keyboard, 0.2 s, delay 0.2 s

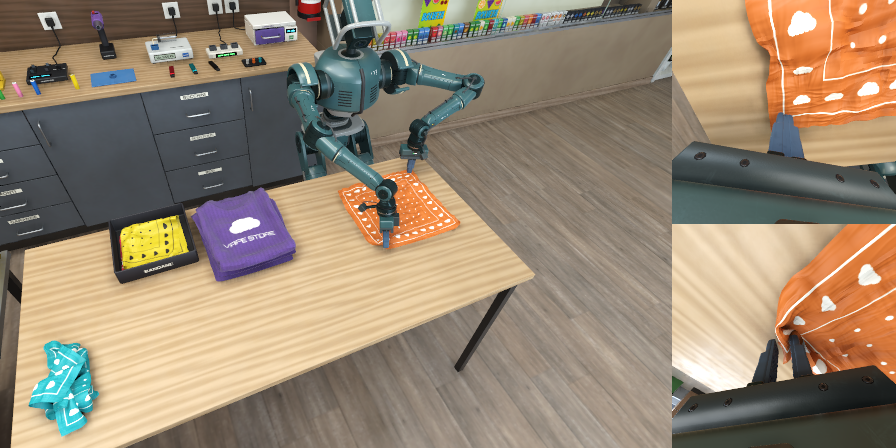R 242 1081 968, 11 96 -25, 9 24 97, 18. L 384 1088 1403, 0 100 -1, -100 0 -5, 0. Base. Camera 1102, 4 72 70, 100 -6 0

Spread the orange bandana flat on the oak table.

R> r13 s1 q1 z5 L> d2 r17 s4 e3 z13
